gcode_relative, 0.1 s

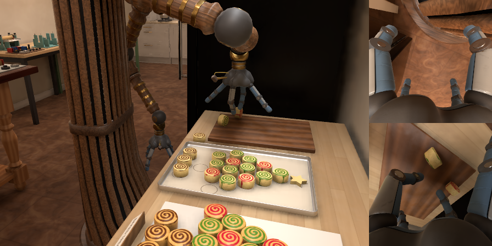R 507 41 979, 2 -2 -100, 33 95 -1, 54, tips 0 -37 179, 146 0 158, 0 37 179, -144 0 160. L 66 298 524, -1 0 -100, -47 -88 0, 195, tips 0 110 179, 110 0 179, 0 -110 179, -110 0 179. Base. Camera 540 -1284 1442, -19 91 -38, 98 20 0

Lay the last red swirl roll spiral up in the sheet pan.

T1 G91 G1 X2.2 Y20.8 Z-0.2 A0.1 B0.4 C0.8 S53.5
T2 G91 G1 X0.0 Y0.4 Z-0.2
